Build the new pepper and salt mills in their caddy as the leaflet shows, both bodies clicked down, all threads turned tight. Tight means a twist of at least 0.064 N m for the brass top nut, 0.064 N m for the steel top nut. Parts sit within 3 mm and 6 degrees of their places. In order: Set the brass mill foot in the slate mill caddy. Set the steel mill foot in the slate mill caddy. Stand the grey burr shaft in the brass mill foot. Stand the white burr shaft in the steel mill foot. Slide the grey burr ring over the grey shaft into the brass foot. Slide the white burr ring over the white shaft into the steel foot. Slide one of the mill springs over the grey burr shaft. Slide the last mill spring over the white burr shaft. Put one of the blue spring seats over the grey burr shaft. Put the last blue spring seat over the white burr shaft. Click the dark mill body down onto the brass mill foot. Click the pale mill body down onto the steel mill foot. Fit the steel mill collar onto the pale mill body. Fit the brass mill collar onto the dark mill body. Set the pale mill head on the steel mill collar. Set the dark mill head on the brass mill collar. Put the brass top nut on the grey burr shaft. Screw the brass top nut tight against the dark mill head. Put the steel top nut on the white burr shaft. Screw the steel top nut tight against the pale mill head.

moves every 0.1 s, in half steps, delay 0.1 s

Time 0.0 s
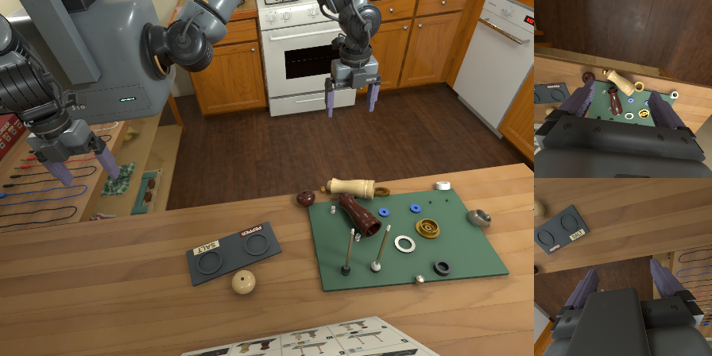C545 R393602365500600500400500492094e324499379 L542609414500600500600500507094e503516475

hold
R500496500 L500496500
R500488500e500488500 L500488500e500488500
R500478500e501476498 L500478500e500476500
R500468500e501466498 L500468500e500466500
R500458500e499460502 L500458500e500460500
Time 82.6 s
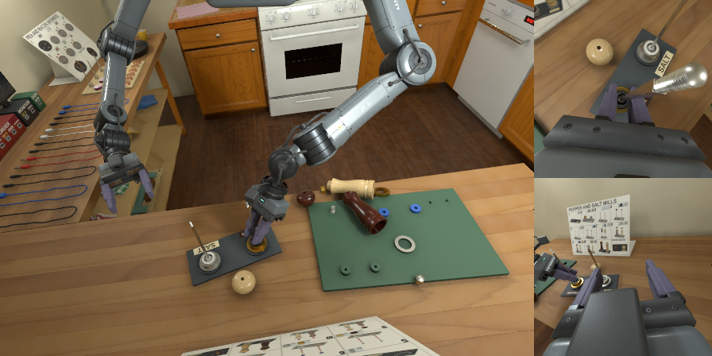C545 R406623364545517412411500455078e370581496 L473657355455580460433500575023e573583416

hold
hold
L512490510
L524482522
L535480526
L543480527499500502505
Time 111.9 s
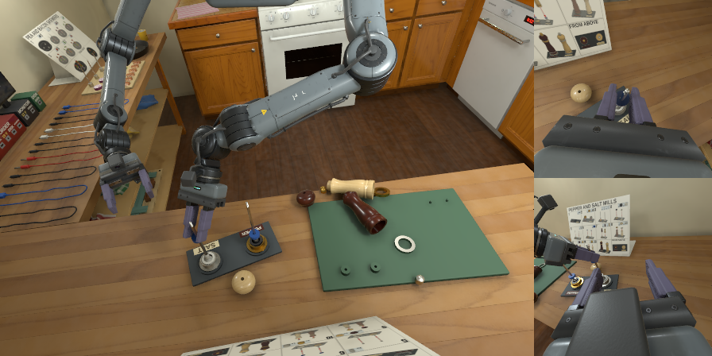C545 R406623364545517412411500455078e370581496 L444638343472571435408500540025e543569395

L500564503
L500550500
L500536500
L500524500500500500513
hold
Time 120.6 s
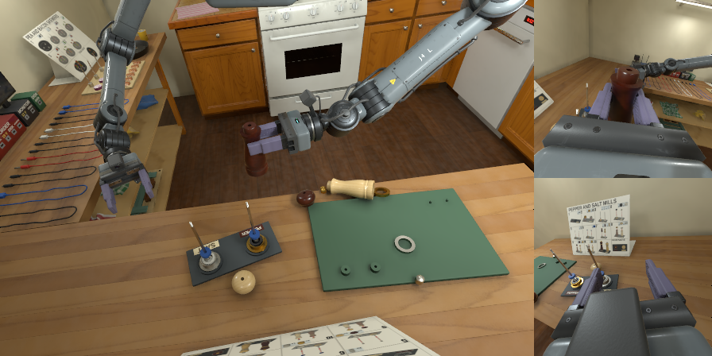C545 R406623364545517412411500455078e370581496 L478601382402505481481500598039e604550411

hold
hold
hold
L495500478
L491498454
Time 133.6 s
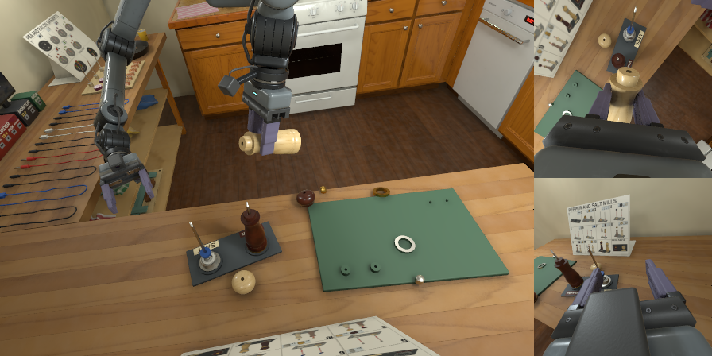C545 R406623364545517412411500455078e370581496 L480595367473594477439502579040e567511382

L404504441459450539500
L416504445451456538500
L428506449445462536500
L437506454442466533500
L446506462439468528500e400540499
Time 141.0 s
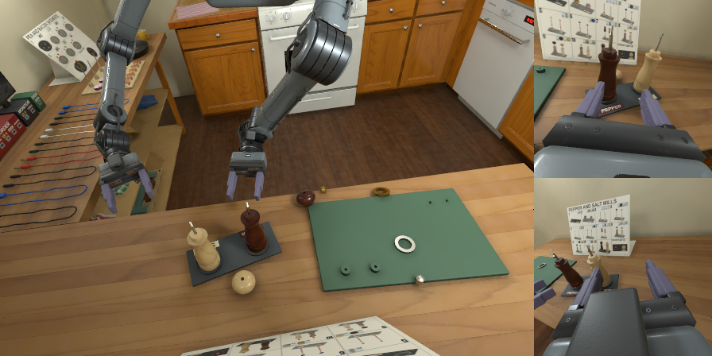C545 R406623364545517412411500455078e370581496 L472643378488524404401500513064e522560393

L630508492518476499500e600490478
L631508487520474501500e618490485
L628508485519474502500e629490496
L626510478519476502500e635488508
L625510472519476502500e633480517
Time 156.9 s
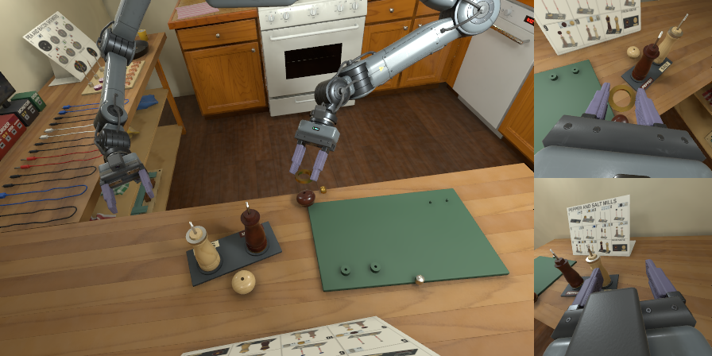C545 R406623364545517412411500455078e370581496 L505628378458562434416501555046e611566439

L405462433511524493500
L410464430509522495500
L420470433507520495500
L432478445507518495500
L452490461505512497500
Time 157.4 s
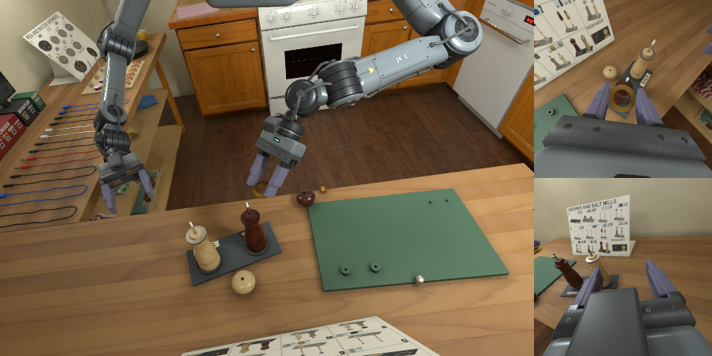C545 R406623364545517412411500455078e370581496 L481619360448569449430500572046e595572420

L472500477503506497500
L488504490501504498500
L497502497
hold
hold
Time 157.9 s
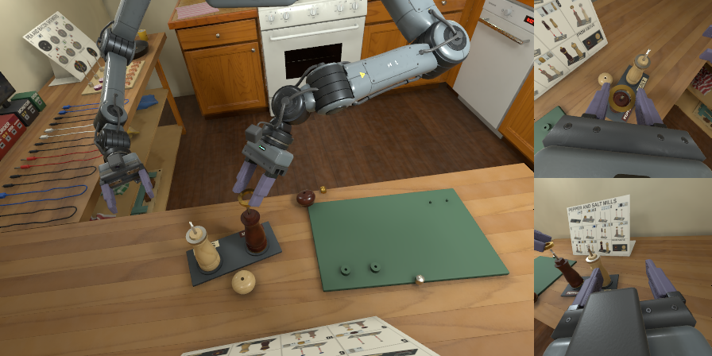C545 R406623364545517412411500455078e370581496 L475618356447571453434500575046e586574413

hold
L496500499
L493500497
L491502495
L493504497
L496506499
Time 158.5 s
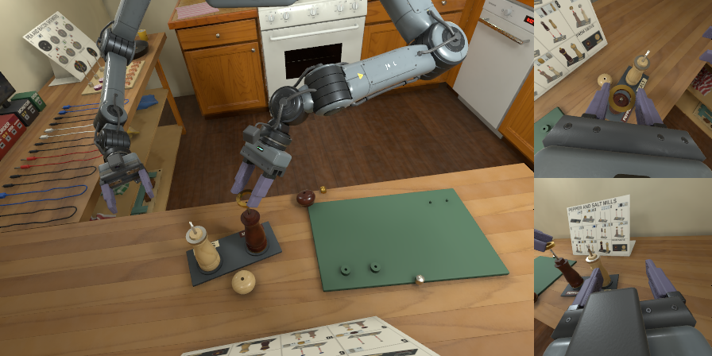C545 R406623364545517412411500455078e370581496 L474619355447571453434500575046e585574413

L500508500
L502512501
L502516501
L500528500
L500540500
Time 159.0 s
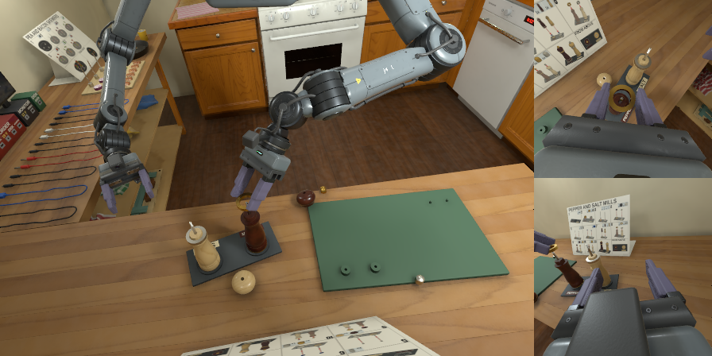C545 R406623364545517412411500455078e370581496 L473622355447571453434500575046e584575413

L500546500
L500546500
L499536502
L499522502500500500512
L502512501
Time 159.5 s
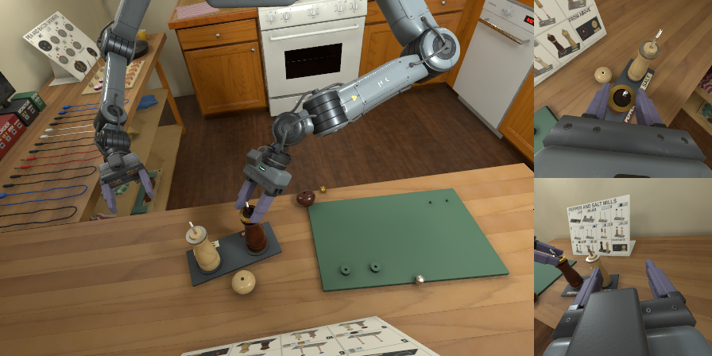C545 R406623364545517412411500455078e370581496 L473633355447571453434500575046e583578416

hold
hold
hold
hold
hold
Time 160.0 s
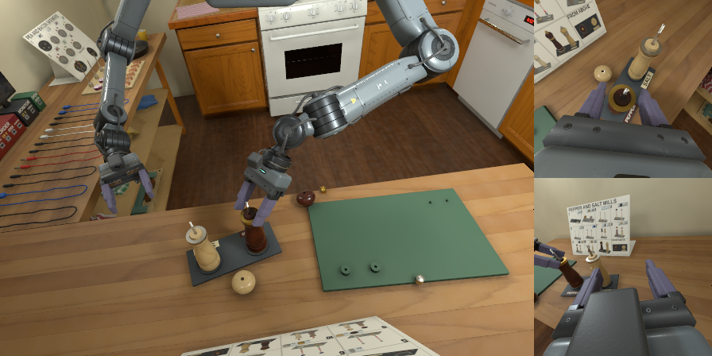C545 R406623364545517412411500455078e370581496 L473634356447571453434500575058e583578416

hold
L511490509
L522480520
L526476521
L520472516500502500514
L508462499500508500500
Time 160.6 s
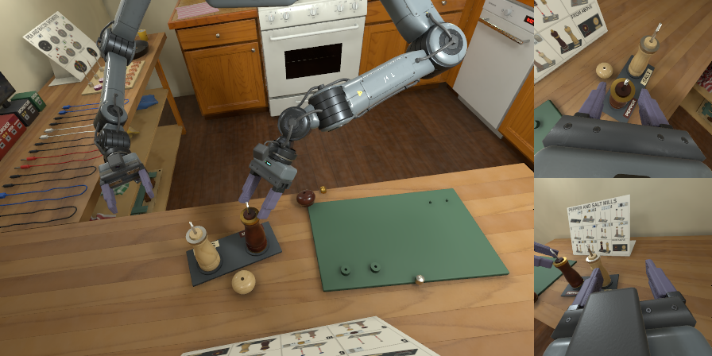C545 R406623364545517412411500455078e370581496 L478630359447571453434500575058e589575418

L495452481500512500500
L482450465500516500500
L474456456500520500500
L468466444500524500500
L465482438500526500500
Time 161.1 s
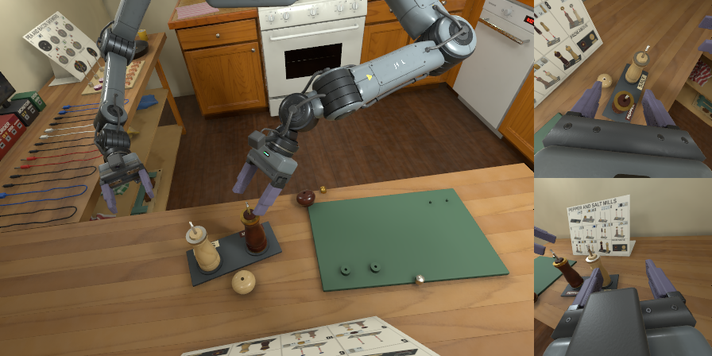C545 R406623364545517412411500455078e370581496 L475619353442571460444500583072e586571411

L465500441500524500500
L469518449500522500500
L475542454500520500500
L478564457500518500500
L480590464500516500500
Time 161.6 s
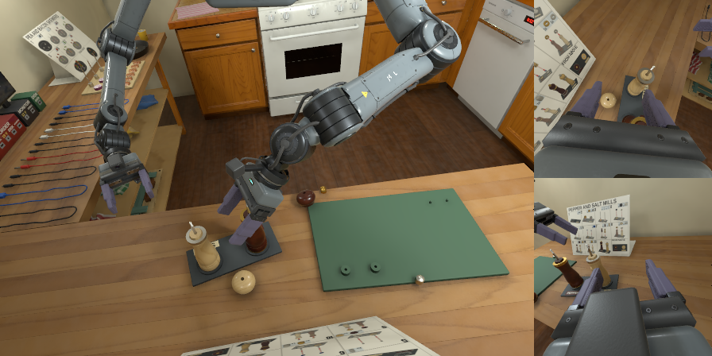C545 R406623364545517412411500455078e370581496 L466621338434571474464500593072e572568400

L482608468500514500500
L487610474500510500500
L491600480500508500500
L494576488
L499548494498500499500
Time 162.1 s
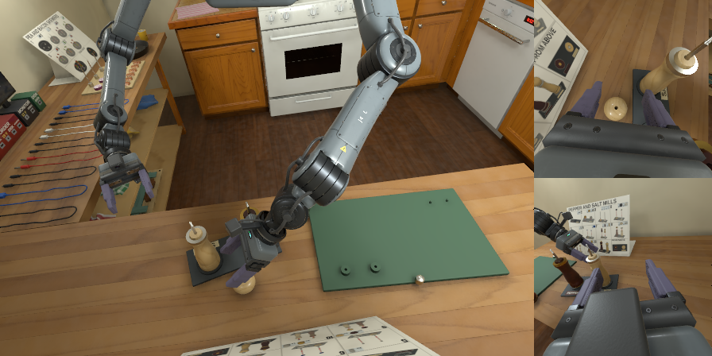C545 R406623364545517412411500455078e370581496 L462648330431570483476499597072e552571396

L503524497
hold
hold
hold
hold
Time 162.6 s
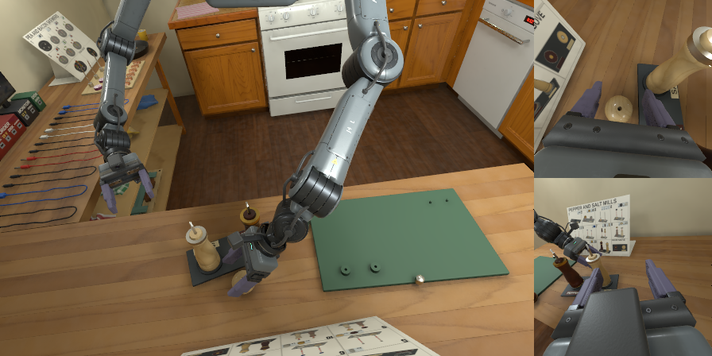C545 R406623364545517412411500455078e370581496 L461655329431571483476500597072e546571396

L510512503
L519524505
L519532505
L512532502
L504530501
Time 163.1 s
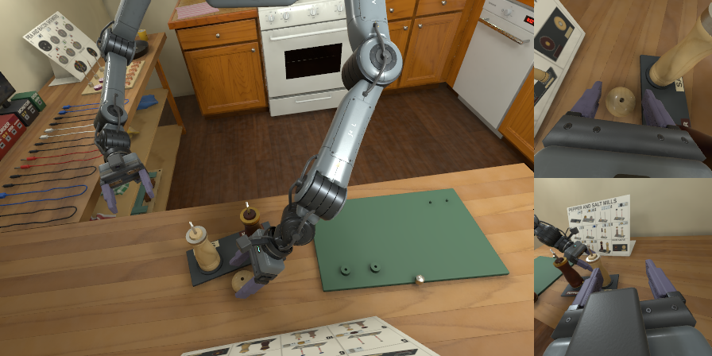C545 R406623364545517412411500455078e370581496 L465660330431571483476500597072e546572397

L502526501
L500514500
hold
hold
L500500500500500500460
L500500500500500500460
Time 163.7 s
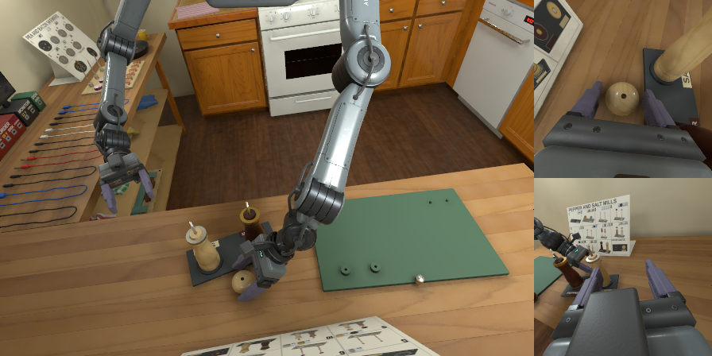C545 R406623364545517412411500455078e370581496 L465665330431571483476500597072e541573398

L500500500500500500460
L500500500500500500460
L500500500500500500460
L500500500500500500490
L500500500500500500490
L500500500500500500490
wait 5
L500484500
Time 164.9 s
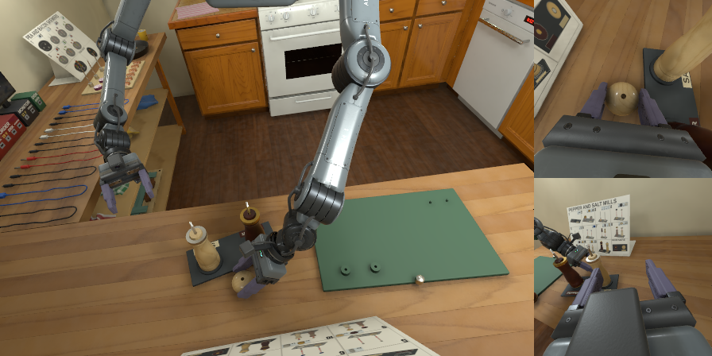C545 R406623364545517412411500455078e370581496 L465665330431571483476500597055e541573398

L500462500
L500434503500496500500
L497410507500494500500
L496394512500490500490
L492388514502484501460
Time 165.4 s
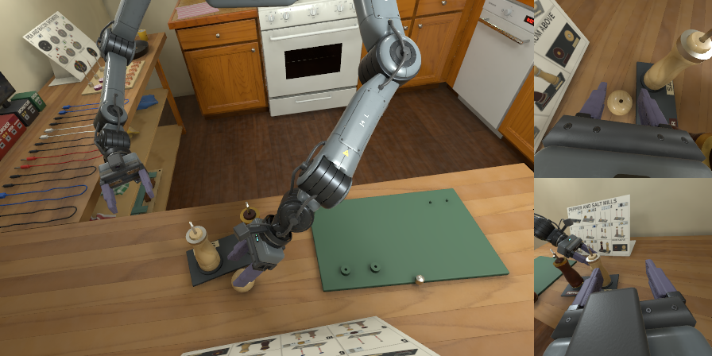C545 R406623364545517412411500455078e370581496 L465645331433571479471501596045e559571398

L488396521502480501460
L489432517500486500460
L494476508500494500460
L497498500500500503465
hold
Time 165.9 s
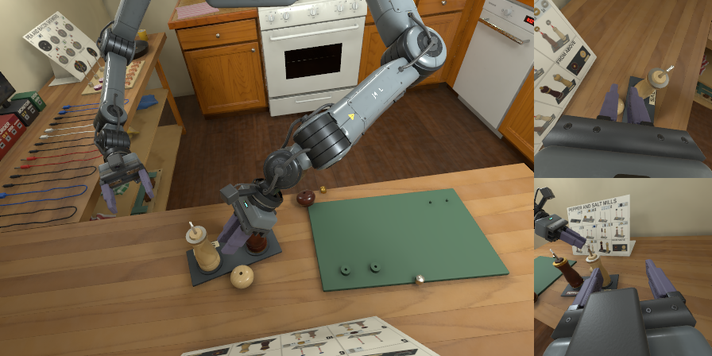C545 R406623364545517412411500455078e370581496 L463630334435571472461500592013e567570399

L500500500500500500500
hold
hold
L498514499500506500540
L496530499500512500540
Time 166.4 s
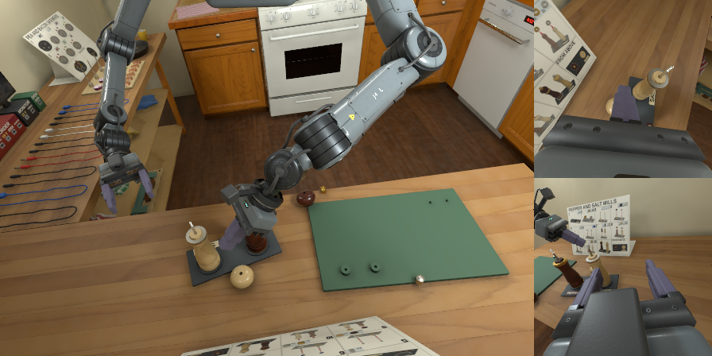C545 R406623364545517412411500455078e370581496 L463630334435571473462500592000e567570399

L491552498500520500540
L490570497500526500540
L490578497500528500540
L493578497500524500540
L497560497500514500533
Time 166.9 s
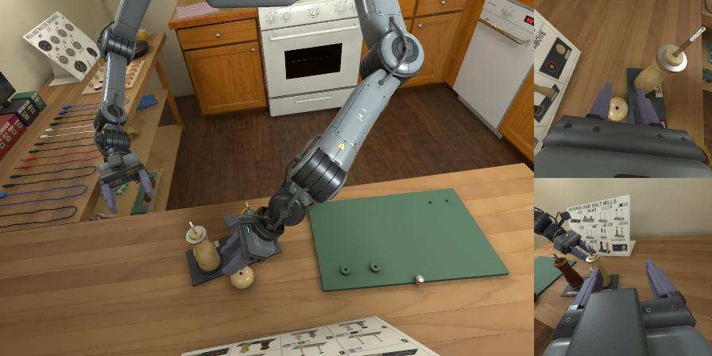C545 R406623364545517412411500455078e370581496 L461650333430571489484500599054e551569395

L498540499500506500500
L501522498498502499500
hold
hold
hold
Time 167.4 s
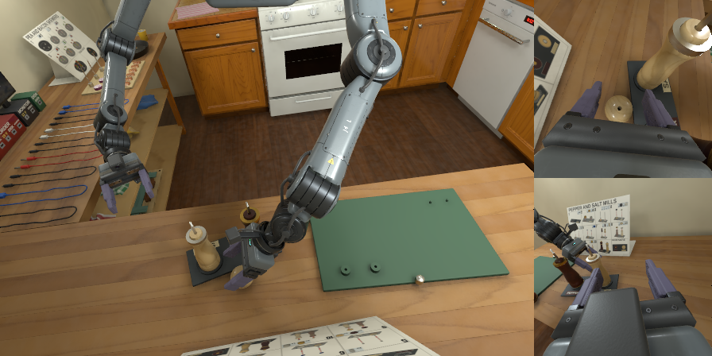C545 R406623364545517412411500455078e370581496 L460655333430571491487500599072e545569395

hold
L512510502
L522522502
L522532502
L512532502
L504530501
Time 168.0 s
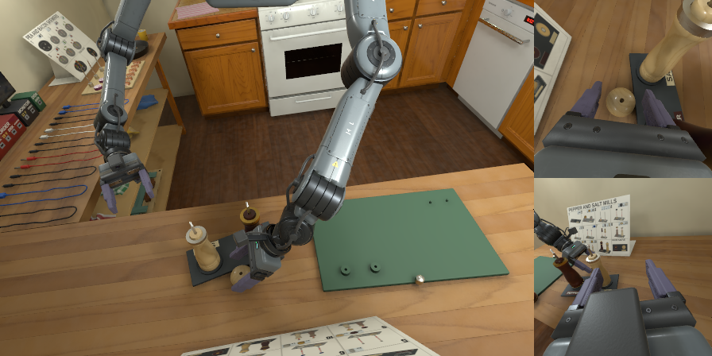C545 R406623364545517412411500455078e370581496 L464659333430571491487500599072e544570396

L502524501
L500514500
hold
hold
L500500500500502500460
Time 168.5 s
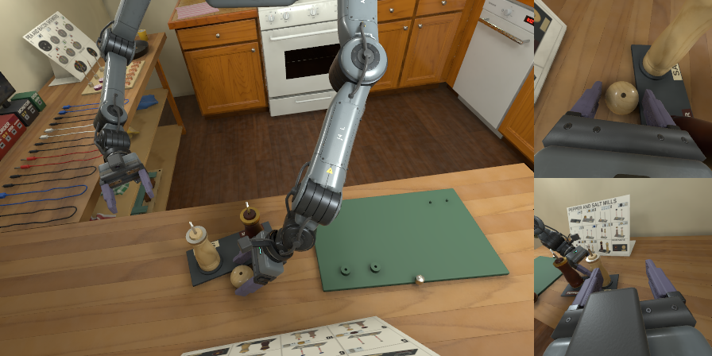C545 R406623364545517412411500455078e370581496 L464664333430571491487500599072e539571396

L500500500502502501460
L500500500500500500460
L500502500500500500460
L502502501500500500460
L502502501501500498490
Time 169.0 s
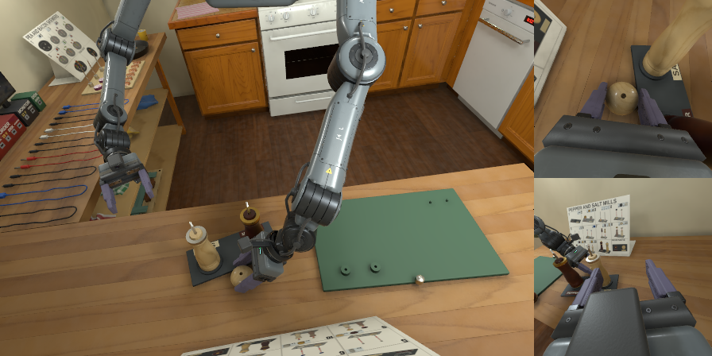C545 R406623364545517412411500455078e370581496 L464664333429570491488500599054e537570396

L502502501501500498490
L500502500500500500490
hold
hold
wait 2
L502480501
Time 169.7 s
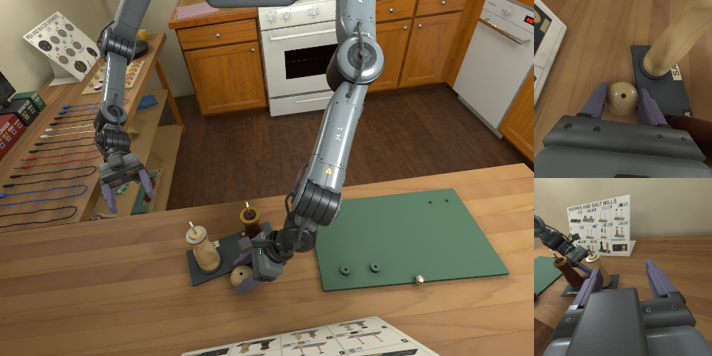C545 R406623364545517412411500455078e370581496 L464664333430570492488500599054e537570396

L499456502
L499422502500496500500
L493396505500494500500
L491384511500492500500e583478495
L483382517502488501500
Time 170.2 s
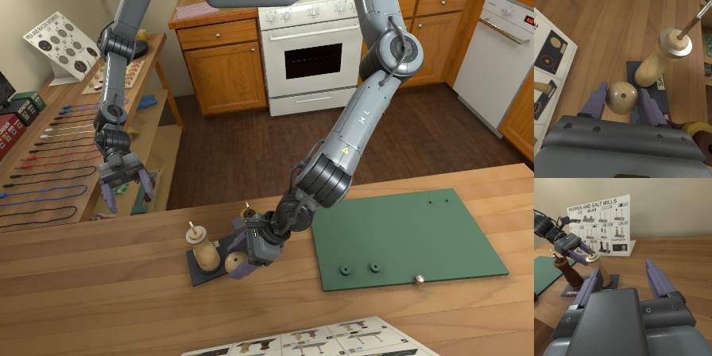C545 R406623364545517412411500455078e370581496 L464642335431571488483500599054e559568395

L477396522500484503500
L476416527499482502500
L476426527500480500500
L477430522500482500500
L483450515500488500500
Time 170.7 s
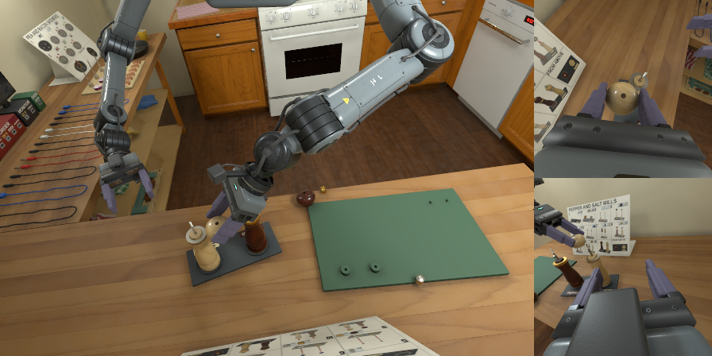C545 R406623364545517412411500455078e370581496 L458618341434571476466500594054e568565396

L491476508502494501500
L496494505
hold
L500500500
hold
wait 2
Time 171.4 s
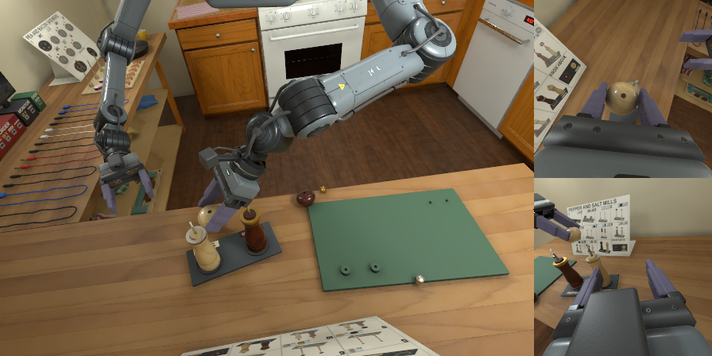C545 R406623364545517412411500455078e370581496 L457615342434571475464499593054e568565396

L483500502
L467500506
L457500509
L461502507497500500500
L464504507
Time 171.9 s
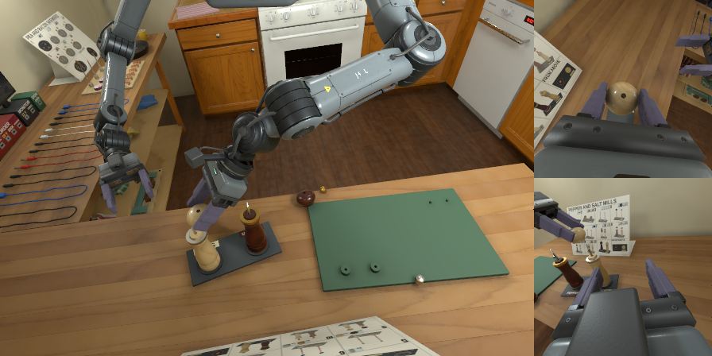C545 R406623364545517412411500455078e370581496 L449615344434571475464500593054e563566395

L467504506
L473504504
L483504502
L493506502
L497508500
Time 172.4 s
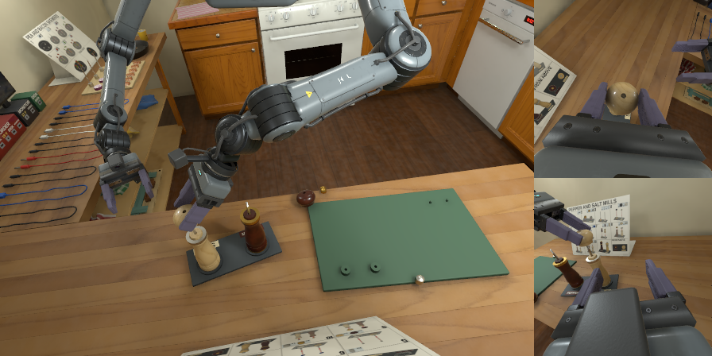C545 R406623364545517412411500455078e370581496 L442617345434570474464501593054e557567394

L500510500
L500512500
L500514500
L500516500
L500518500
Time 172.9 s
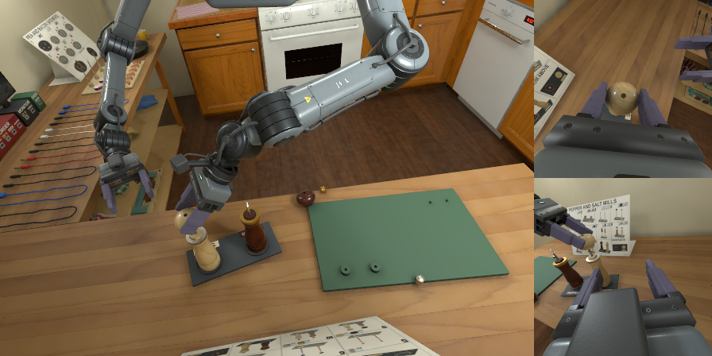C545 R406623364545517412411500455078e370581496 L442620345434570474464500593054e557568395

L502516501
L502510501
hold
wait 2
L500502500
L498506499
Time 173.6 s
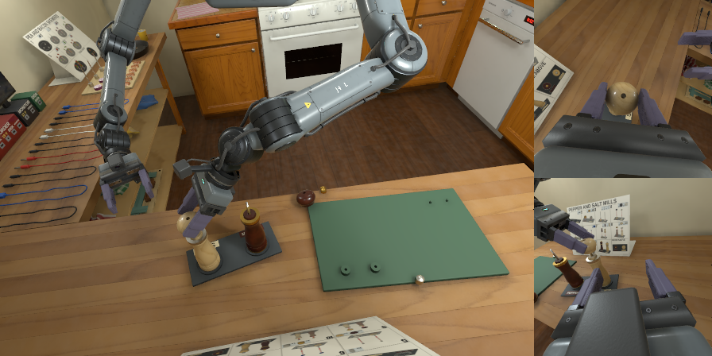C545 R406623364545517412411500455078e370581496 L442623345434570474464500593054e556569396

L500508500
L500508500
L500510500
L500512500
L500512500
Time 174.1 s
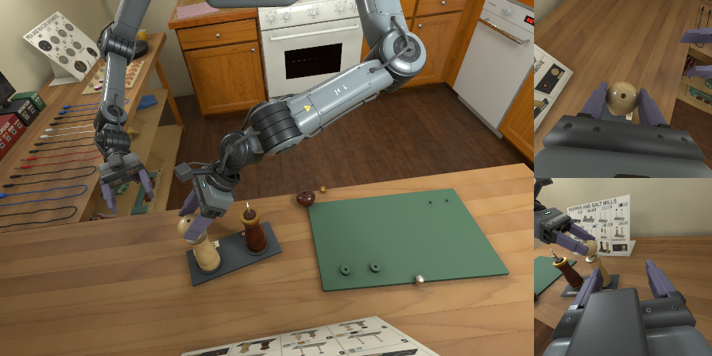C545 R406623364545517412411500455078e370581496 L442625345434570474464500593054e556570396

L500510500
L500508500
L500510500
L500510500
L500510500
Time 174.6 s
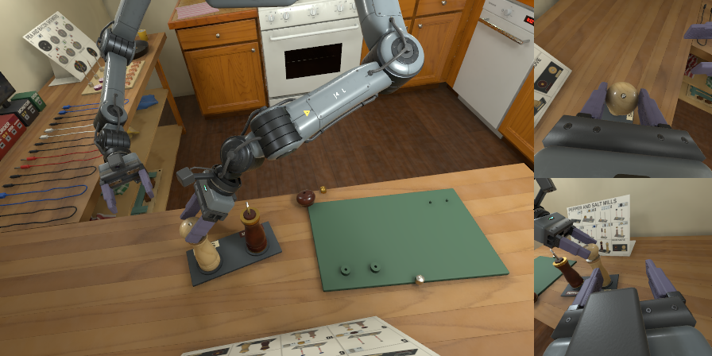C545 R406623364545517412411500455078e370581496 L442628345434570474464500593054e555570397

L500508500
hold
hold
L500502500500500500513
hold
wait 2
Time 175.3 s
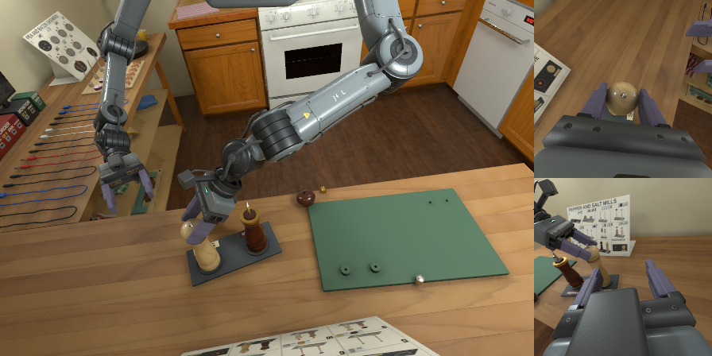C545 R406623364545517412411500455078e370581496 L442629345434570474464500593057e555571397

hold
hold
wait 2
L515490507
L533480514500502500505
L549472522498502499500
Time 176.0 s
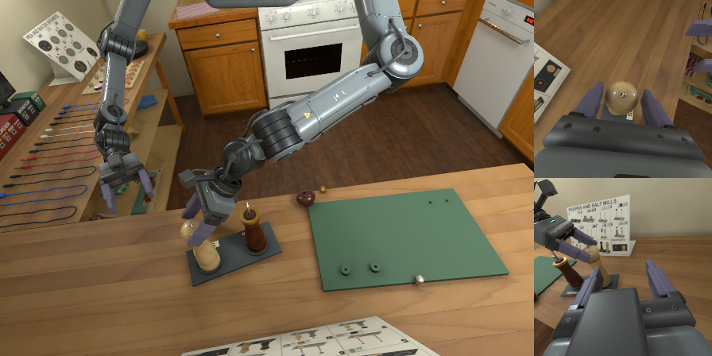C545 R406623364545517412411500455078e370581496 L444628346434570474464500593067e559570397

L558464534498504496500e564492513
L567462551496510492500
L573464562493514489500
L583472572490516487500
L588482579490516487500
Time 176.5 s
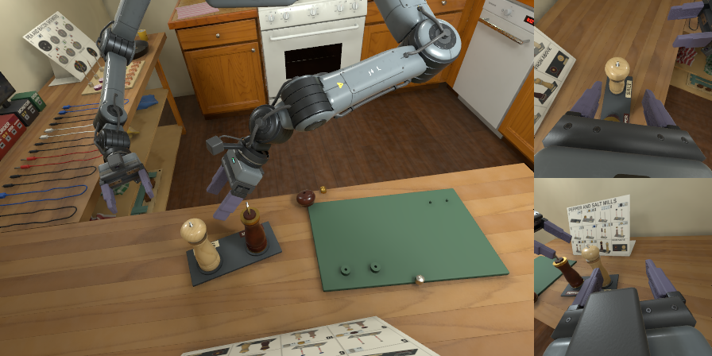C545 R406623364545517412411500455078e370581496 L460619357436573476470506595072e575567400

L588494582490516487500
L584504578487516487500
L576518572489516488500
L569534564492512491500
L560550556491510492500
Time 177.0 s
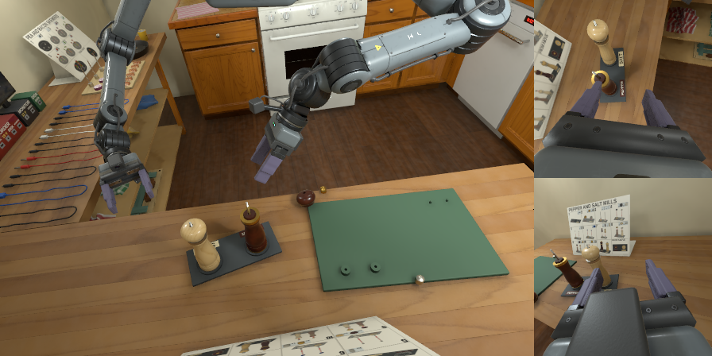C545 R406623364545517412411500455078e370581496 L484618378442578476486519597072e598558410

L555568550491510492500
L549586545492510494500
L544598538494508495500
L536600529495506496500
L531592520495504496500
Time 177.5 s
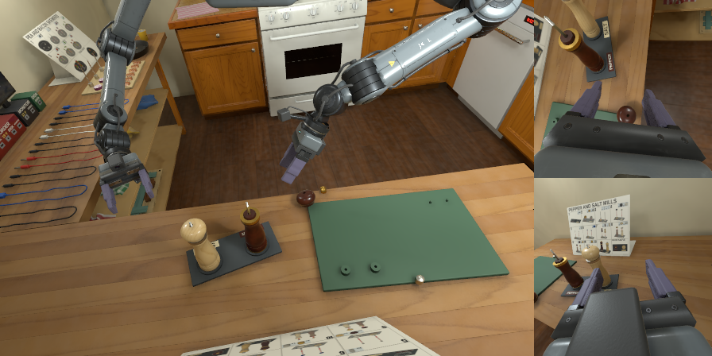C545 R406623364545517412411500455078e370581496 L499642392445580475497528596072e608559424

L519570508
L509546502498502499500
L503522497
hold
hold
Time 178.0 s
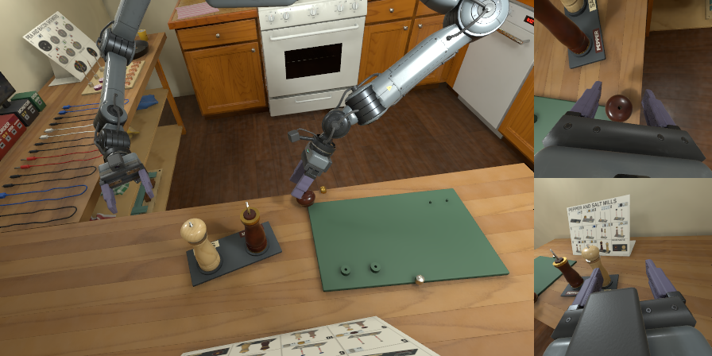C545 R406623364545517412411500455078e370581496 L503655393445580475500530595072e607563426

hold
hold
L514508499501504498500
L527518496501508496500
L528524491501508496500
L519526492501506498500
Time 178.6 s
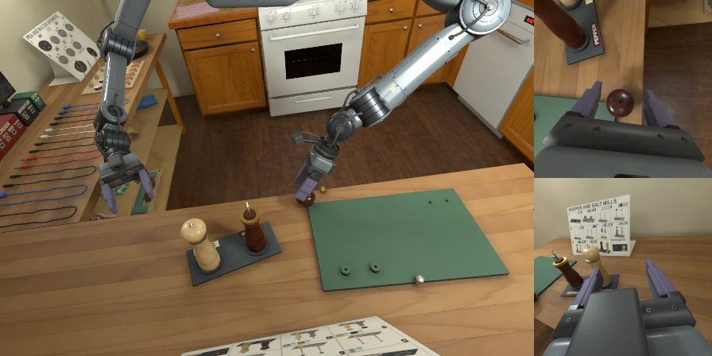C545 R406623364545517412411500455078e370581496 L507659392446581478504529596072e608562426

L511526493501504498500
L503524493
L498514496
hold
hold
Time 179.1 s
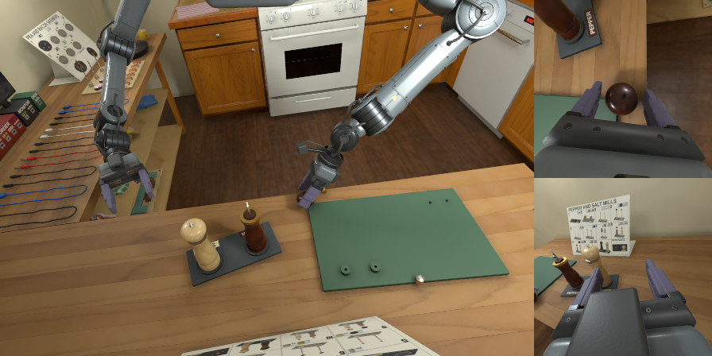C545 R406623364545517412411500455078e370581496 L508664391446582479506528596072e606564425

L501500498500500500460
L501500498500500500460
L501500498500500500460
hold
L498500499500500500460
L500500500500500500490
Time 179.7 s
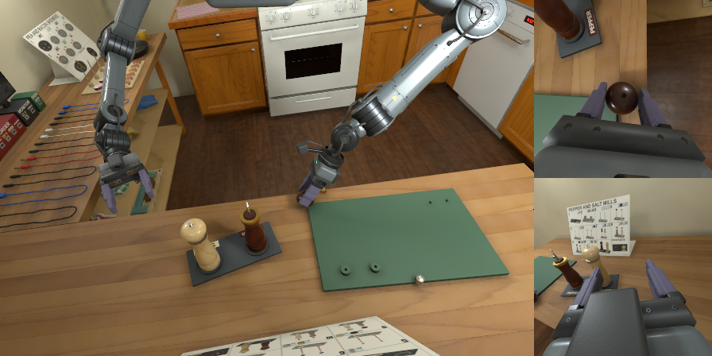C545 R406623364545517412411500455078e370581496 L509664391446582479506528596055e606564425

L500500500500500500490
L500500500500500500490
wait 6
L497484503
L495466503500498500500
L490450497502494501500
L481440492505488504500
